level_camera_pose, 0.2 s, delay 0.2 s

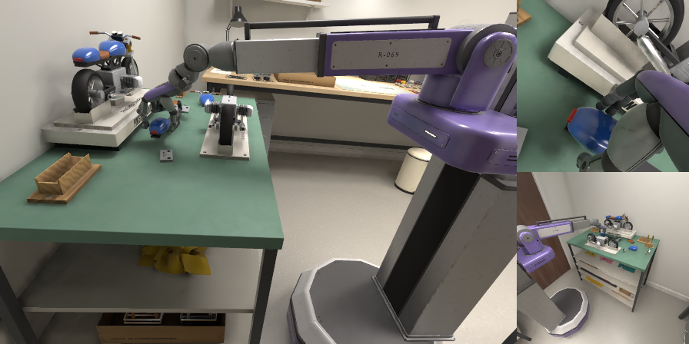R -265 287 749, -4 100 1, -100 -4 5, 58, tips 16 8 122, 24 81 123, 7 82 123, -8 29 68, -17 30 59. Base. Camera 1201, 5 48 88, 99 -11 0
R434572437496600501400496505058t500500500i500500500m500500500r500500500l500500500 B500500500

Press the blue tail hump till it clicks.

R434567437496600502400496506056t499504500i500502500m500499500r498503510l499502511
